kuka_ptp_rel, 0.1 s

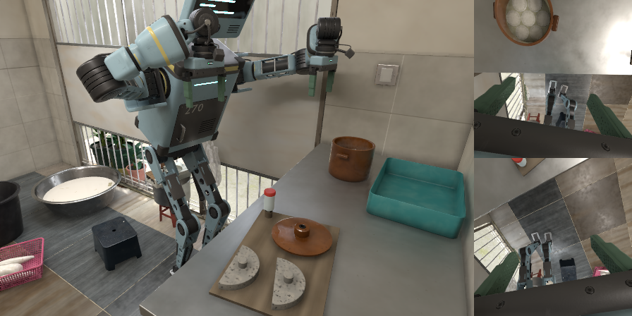R joints 132 49 -71 108 110 -115 65, 432 -250 346, 0 0 -100, 0 -100 0, 110. L joints 128 28 -71 76 95 -115 51, 560 185 336, 0 0 -100, 0 -100 0, 110. Torso joints 409. Base. Camera 1112 -808 540, -64 65 -40, 71 70 1

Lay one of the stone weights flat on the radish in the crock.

R: PTP_REL {A1 -0.03, A2 -0.02, A3 -0.02, A4 -0.09, A5 -0.05, A6 0.00, A7 -0.08}
L: PTP_REL {A1 -0.01, A2 -0.06, A3 -0.03, A4 -0.13, A5 -0.04, A6 0.02, A7 -0.08}
SET_base({forward 6.7, left -11.5, turn_left 0.27})
